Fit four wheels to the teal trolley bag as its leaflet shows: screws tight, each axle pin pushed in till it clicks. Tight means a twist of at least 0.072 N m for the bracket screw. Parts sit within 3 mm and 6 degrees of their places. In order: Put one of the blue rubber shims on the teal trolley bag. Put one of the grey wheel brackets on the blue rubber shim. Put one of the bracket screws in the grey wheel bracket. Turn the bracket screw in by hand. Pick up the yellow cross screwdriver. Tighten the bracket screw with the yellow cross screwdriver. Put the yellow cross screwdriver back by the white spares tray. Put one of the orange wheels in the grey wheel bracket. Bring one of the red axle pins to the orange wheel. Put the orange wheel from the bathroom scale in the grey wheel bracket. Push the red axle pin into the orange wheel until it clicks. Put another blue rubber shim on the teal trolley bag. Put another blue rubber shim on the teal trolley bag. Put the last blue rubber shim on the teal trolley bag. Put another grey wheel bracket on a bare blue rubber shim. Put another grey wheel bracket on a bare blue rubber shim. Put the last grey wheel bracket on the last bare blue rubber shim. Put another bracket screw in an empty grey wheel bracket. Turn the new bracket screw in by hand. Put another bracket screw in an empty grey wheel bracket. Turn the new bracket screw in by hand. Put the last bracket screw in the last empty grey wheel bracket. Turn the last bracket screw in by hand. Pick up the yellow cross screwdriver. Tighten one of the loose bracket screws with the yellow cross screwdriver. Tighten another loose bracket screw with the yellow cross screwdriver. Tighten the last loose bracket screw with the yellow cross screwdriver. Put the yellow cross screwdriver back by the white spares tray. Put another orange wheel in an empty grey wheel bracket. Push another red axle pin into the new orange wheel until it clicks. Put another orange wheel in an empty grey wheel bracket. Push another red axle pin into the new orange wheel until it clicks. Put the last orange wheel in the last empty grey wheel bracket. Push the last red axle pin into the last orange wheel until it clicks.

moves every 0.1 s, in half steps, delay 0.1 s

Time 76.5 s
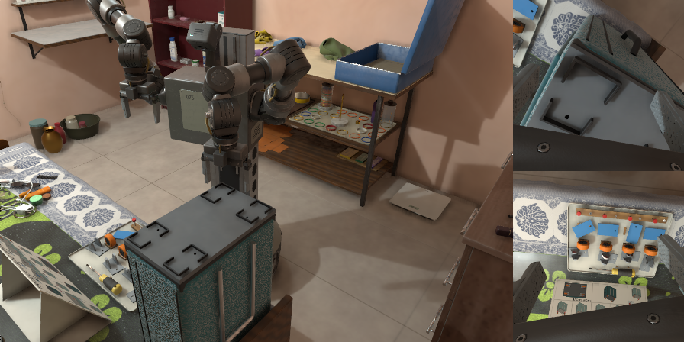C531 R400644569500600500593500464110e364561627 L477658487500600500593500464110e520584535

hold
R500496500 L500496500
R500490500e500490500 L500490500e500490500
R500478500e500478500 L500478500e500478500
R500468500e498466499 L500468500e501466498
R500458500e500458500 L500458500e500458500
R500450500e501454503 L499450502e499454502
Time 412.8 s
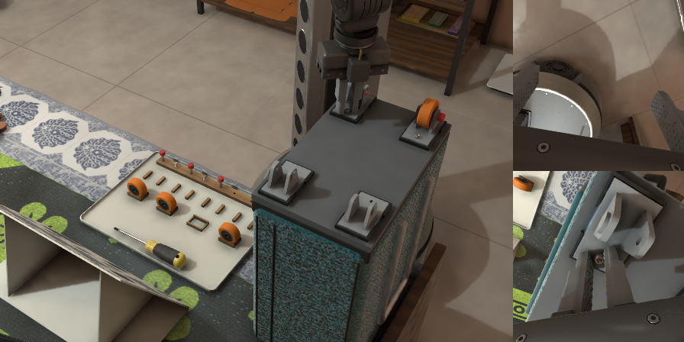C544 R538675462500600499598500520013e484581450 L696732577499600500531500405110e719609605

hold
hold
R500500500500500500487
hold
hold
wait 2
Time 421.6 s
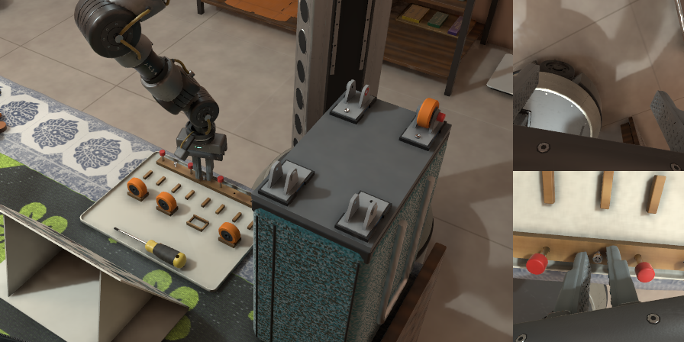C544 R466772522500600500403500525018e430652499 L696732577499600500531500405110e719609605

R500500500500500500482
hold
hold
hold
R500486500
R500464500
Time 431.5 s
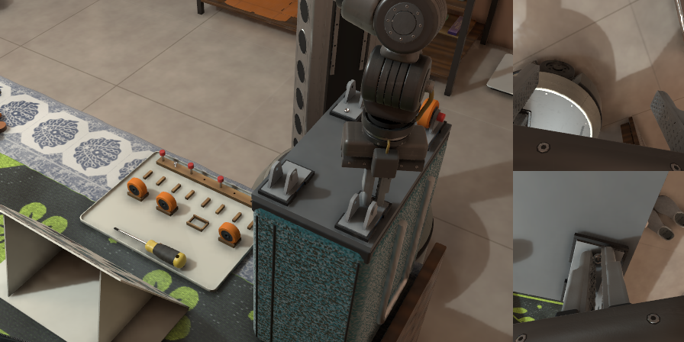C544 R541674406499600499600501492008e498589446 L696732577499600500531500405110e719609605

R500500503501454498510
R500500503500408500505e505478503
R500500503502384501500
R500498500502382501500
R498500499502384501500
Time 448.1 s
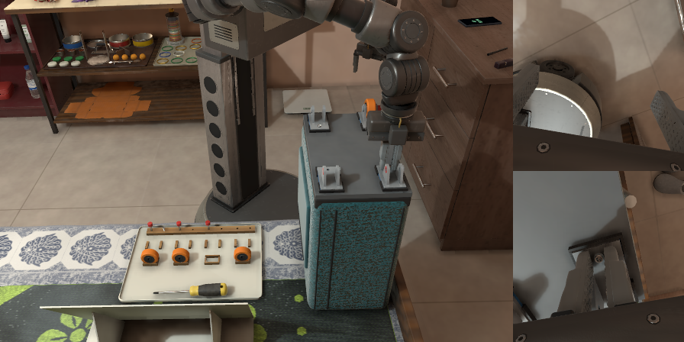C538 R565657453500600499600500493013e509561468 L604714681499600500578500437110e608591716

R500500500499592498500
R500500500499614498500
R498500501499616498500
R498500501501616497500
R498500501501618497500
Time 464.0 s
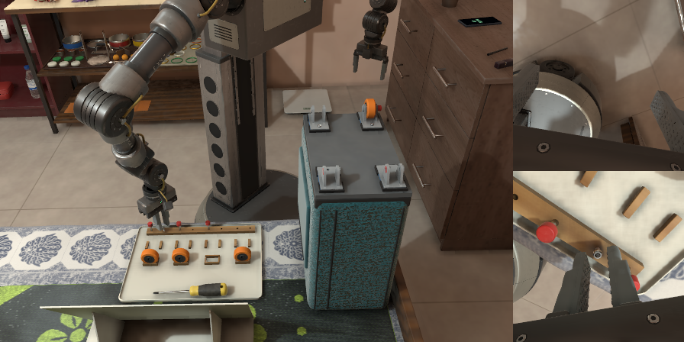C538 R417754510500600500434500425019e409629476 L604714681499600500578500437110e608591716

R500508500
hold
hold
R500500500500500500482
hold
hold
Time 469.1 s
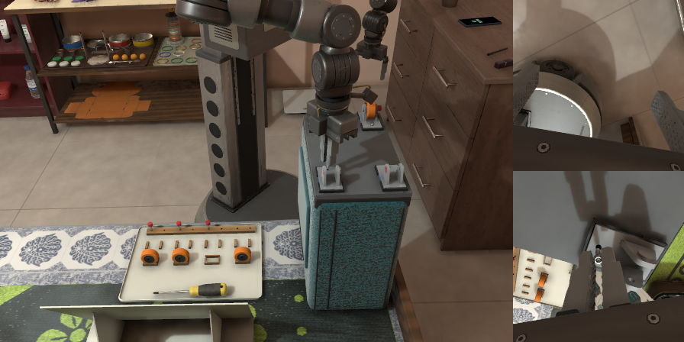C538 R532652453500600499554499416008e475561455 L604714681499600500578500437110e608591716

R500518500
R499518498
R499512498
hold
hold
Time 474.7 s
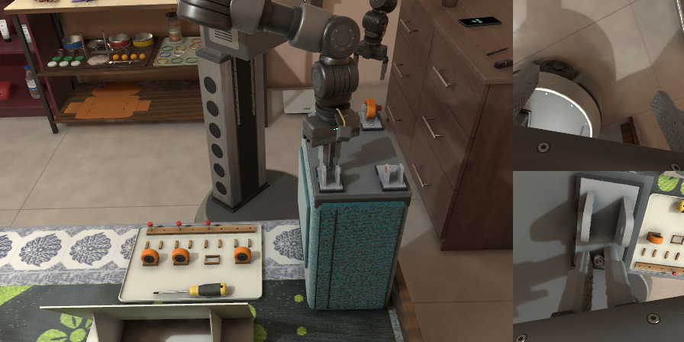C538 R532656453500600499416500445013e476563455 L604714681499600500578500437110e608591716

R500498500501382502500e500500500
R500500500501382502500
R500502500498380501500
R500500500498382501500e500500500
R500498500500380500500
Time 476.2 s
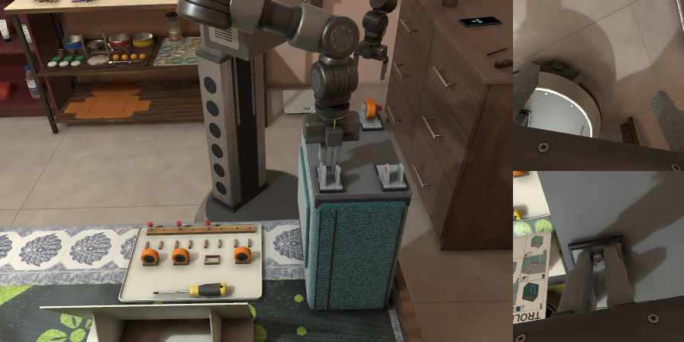C538 R532656453501600498600499505013e476562455 L604714681499600500577500437110e608591716

hold
R498500501500546500487e500500500
R498500501502592499500
R500500500502616499500
R500500500502620499500
R500500500499620498500
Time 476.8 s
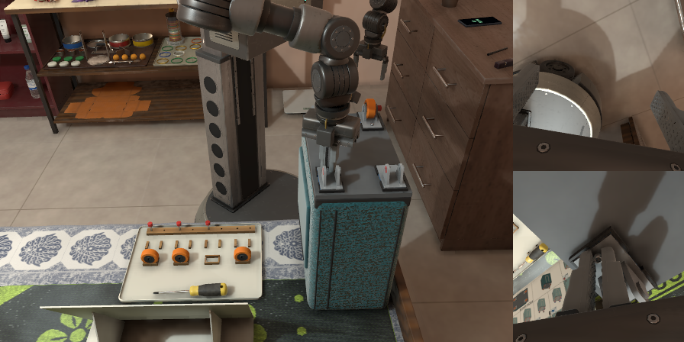C538 R532656453500600499579499439008e475564454 L604714681499600500578500437110e608591716

R500500500499620498500e497510497
R500500500499618498500
R500500500499620498500
R499500498501620497500
R501500497501620497500e500500500
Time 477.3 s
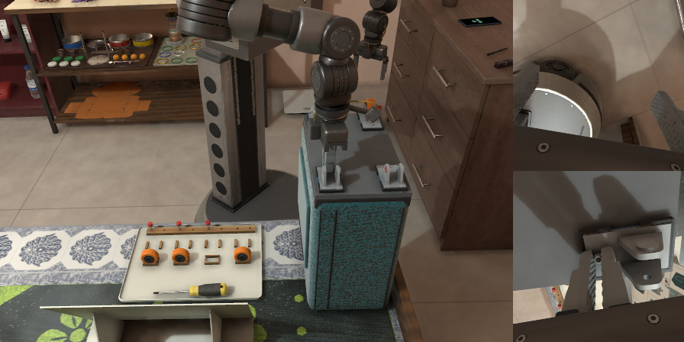C538 R532656453501600499477499403008e474568453 L604714681499600500578500437110e608591716

R501500497500618500500e503488503
R501500497500620500500
R501500497500620500500
R501500497499618498500e501494502
R499500498499618498500
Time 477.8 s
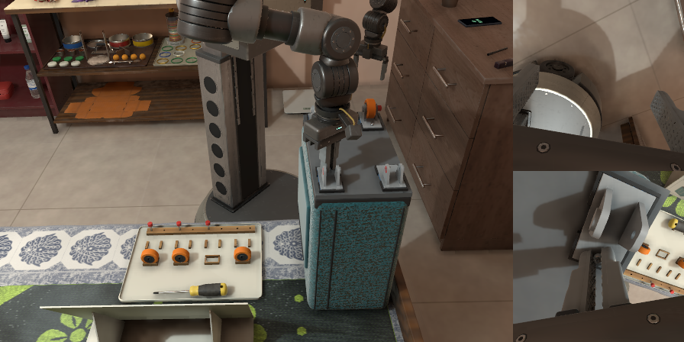C538 R532656453501600499405500470008e475567453 L604714681499600500577500437110e608591716

R498500496499618498500e498496501
R498500496500620500500
R498498496500620500500e503492503
R498498496500618500500
R498498496500620500500e500500500
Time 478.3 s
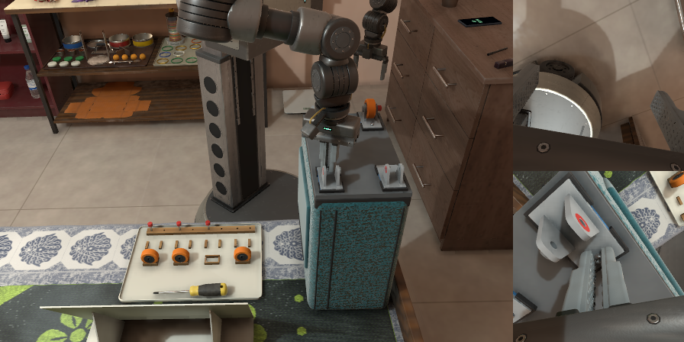C538 R533656453501600499426501567008e475567454 L604714681499600500578500437110e608591716

R498498496500620500500e503496501
R498498496500618500500e503490503
R498498496500618500500
R497498499500620500500
R497498499499620498500e500500500
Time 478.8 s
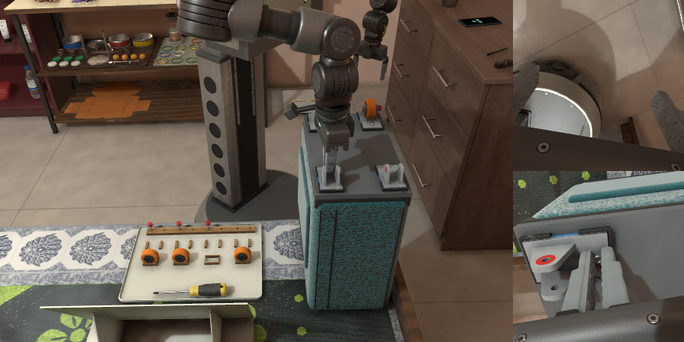C538 R533656453501600499520501598008e474568453 L604714681499600500578500437110e608591716

R497498499499620498500e503490503
R497498499500620500500
R497498499500612500500e502504499
R497498499500572500500
hold
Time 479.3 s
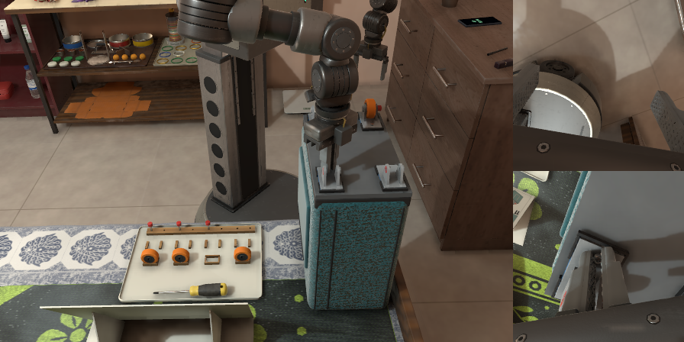C538 R533656453500600499586500550008e474568453 L604714681499600500577500437110e608591716

R497498499500506500500
hold
hold
R497498499500452500510
R497498499499406503505e504486505
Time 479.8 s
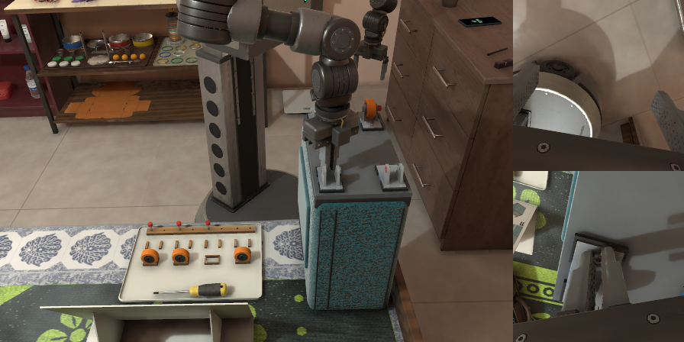C538 R532656453501600499576500565015e474568453 L604714681499600500577500437110e608591716

R497498499499382503500
R501500502499380503500
R501500502500380500500e504484505
R500500500500380500500
R499498498500382500500
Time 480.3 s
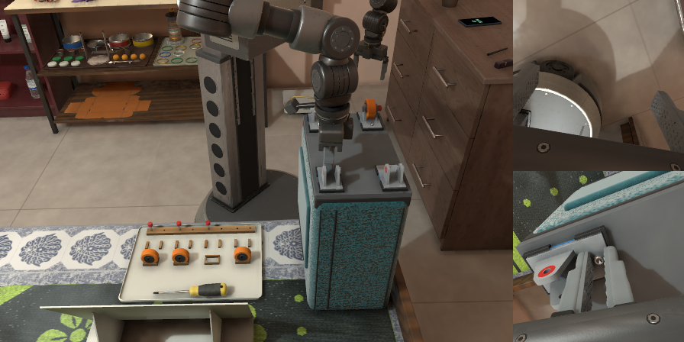C538 R532656453501600499491501600013e475564454 L604714681499600500577500437110e608591716

R500500500499382503500e507484506
R500500500499380503500e503492503
R500500500498382501500
R500500500500382500500
R500500500501380502500
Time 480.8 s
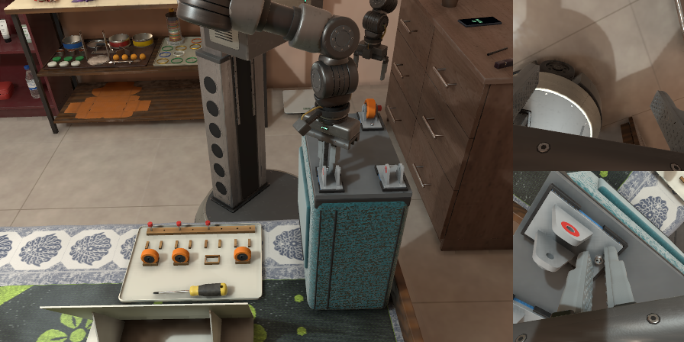C538 R532656453501600499410501544013e475562455 L604714681499600500578500437110e608591716

R500500500499382503500e502504499
R500500500498382501500
R500500500500382500500
R500500500500382500500e500500500
R500500500501380502500
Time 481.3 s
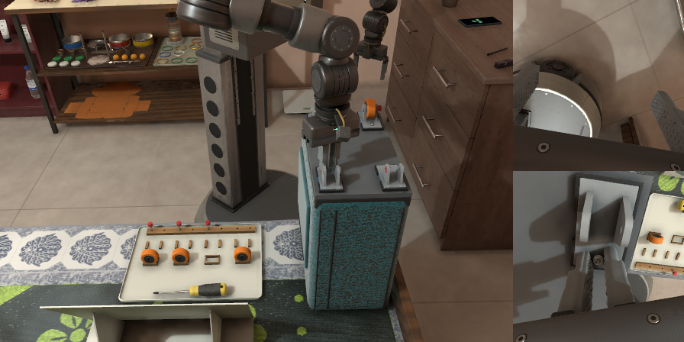C538 R532656453501600499422500437013e476562455 L604714681499600500578500437110e608591716

R500500500499378503500
R500498500498380501500e500498500
R498500501500382500500e494510496
R497500499500382500500
R499500498500380500500
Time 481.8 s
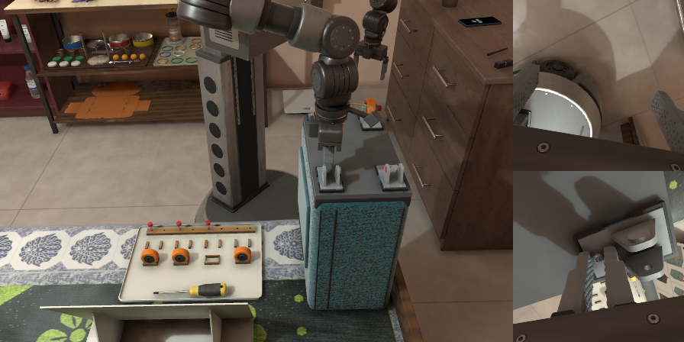C538 R532656453501600499515499401013e476562455 L604714681499600500578500437110e608591716

R500498500499382503500e502502499
R501500502499380503500
R501502502501382502500
R500500500500382500500
R500500500500380500500
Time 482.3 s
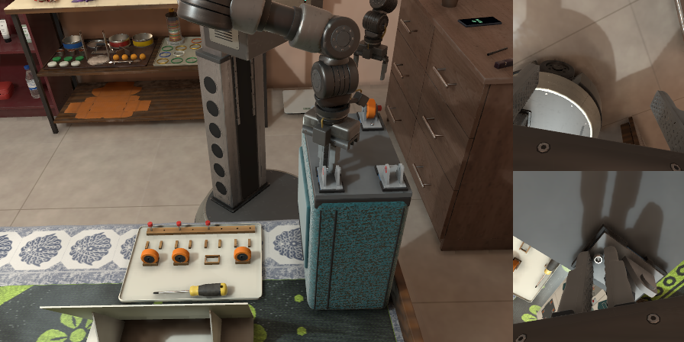C538 R532656453500600499588499453013e476562455 L604714681499600500578500437110e608591716

R500498500500388500500
R500500500499426503500
R500498500500468500500
R499500498500494500500
hold
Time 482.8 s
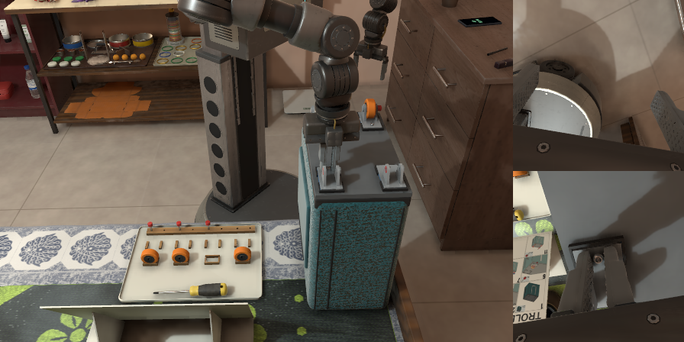C538 R532656453501600499600499505013e476560456 L604714681499600500577500437110e608591716

hold
hold
R501500502500546500487e500500500
R501500502500592500500
R500500500502618499500
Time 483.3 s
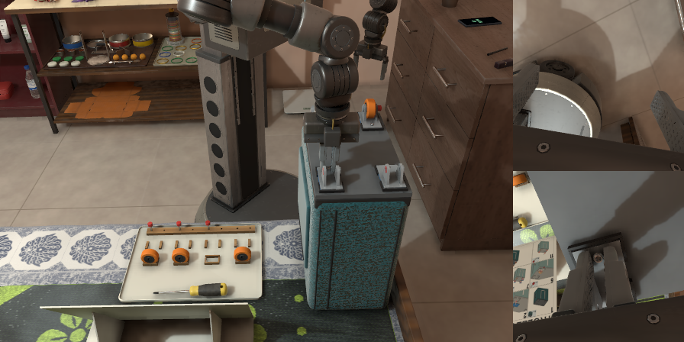C538 R532656453500600499597500476008e477561456 L604714681499600500578500437110e608591716

R500500500501620497500
R500500500499618498500e496512495
R500500500499618498500
R500500500499620498500
R500500500499620498500
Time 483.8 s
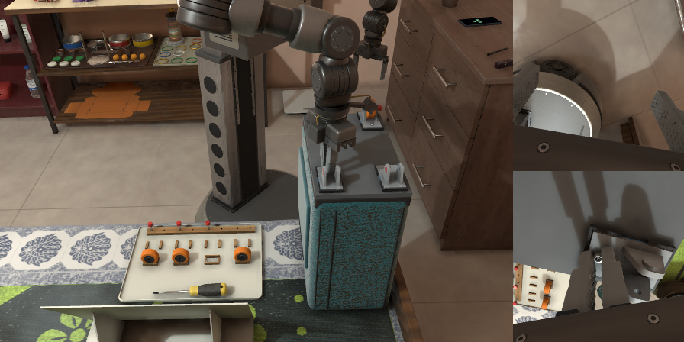C538 R532656453500600499528499404008e475565454 L604714681499600500577500437110e608591716

R502500499501618497500e497510497
R501500497501618497500
R501500497499620498500
R501500497500620500500e503498501
R501500497500618500500
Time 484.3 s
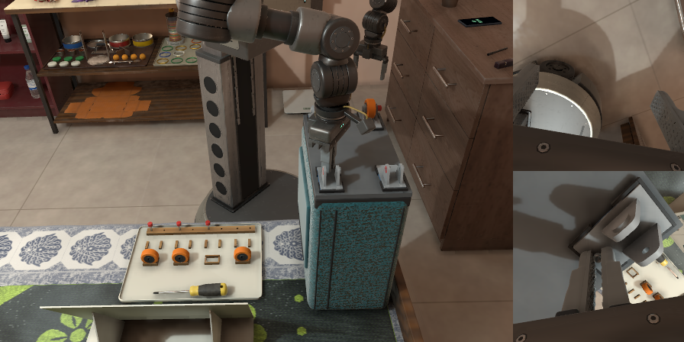C538 R532656453500600500424500435008e475567454 L604714681499600500578500437110e608591716

R501500497499618498500e500500500
R500500496499620498500e497502499
R500500496499620498500e499488503
R498500496500620500500
R498500496500620500500
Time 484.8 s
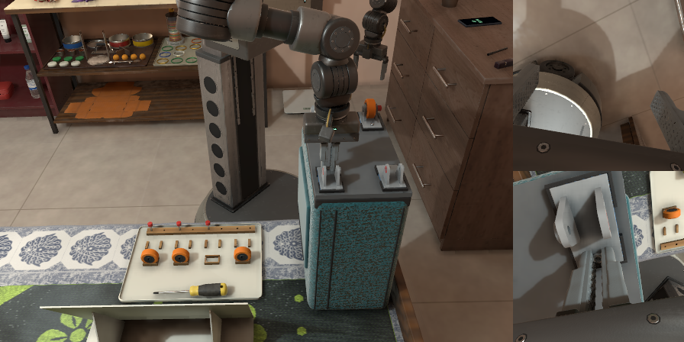C538 R533656454501600499405501532008e475567454 L604714681499600500578500437110e608591716

R498500496500618500500e500500500
R498500496500620500500e503490503
R498500496498620501500
R498500496500618500500
R498500496500620500500e501494502
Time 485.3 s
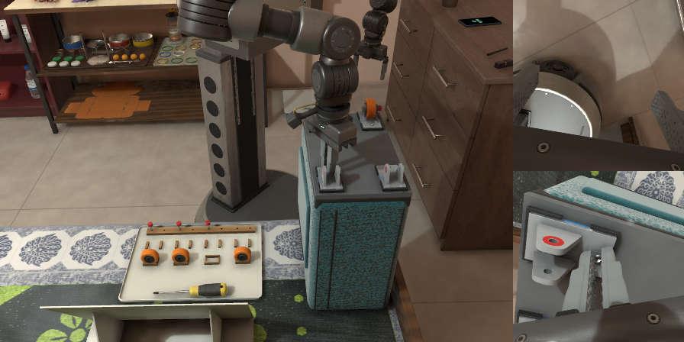C538 R533656453500600499469501595008e475568453 L604714681499600500578500437110e608591716

R497498497499620498500
R497498499500620500500e503496501
R497498499500620500500
R497498499500618500500
R497498499499612498500e497504499
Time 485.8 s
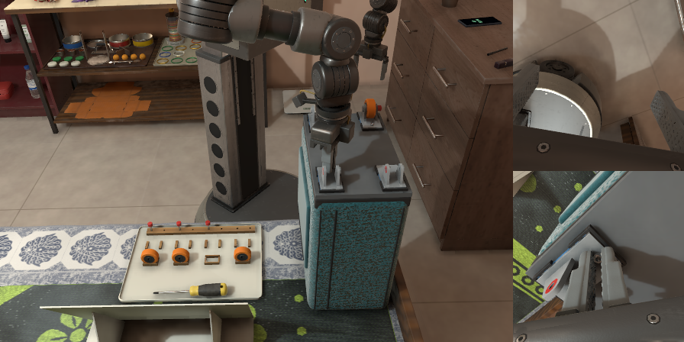C538 R533656453500600499566501575008e474568453 L604714681499600500578500437110e608591716

R497498499500572500500
R497498499500530500500
hold
hold
R498498501500454500510e503492503
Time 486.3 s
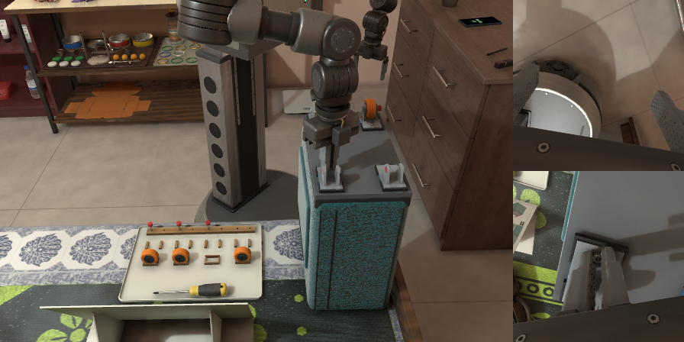C538 R533656453501600499586500551008e474568453 L604714681499600500578500437110e608591716

R498498501500406500505
R497498499499382503500e504482505
R499500498499380503500
R502500499498380501500
R500502500500382500500e502484506
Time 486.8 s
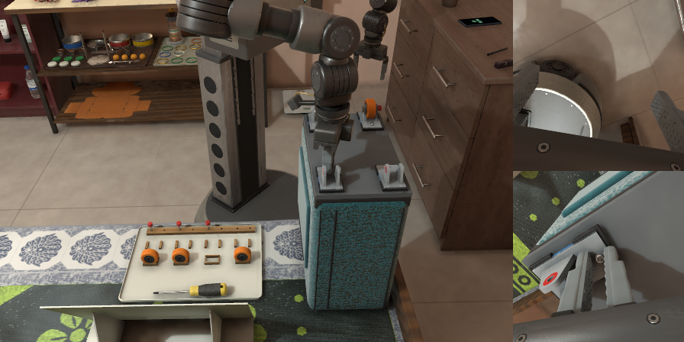C538 R532656453501600499502501600013e475565454 L604714681499600500577500437110e608591716

R498500501501382502500
R498498501499382503500
R501498502498380501500
R500500500500382500500e500500500
R500500500501382502500
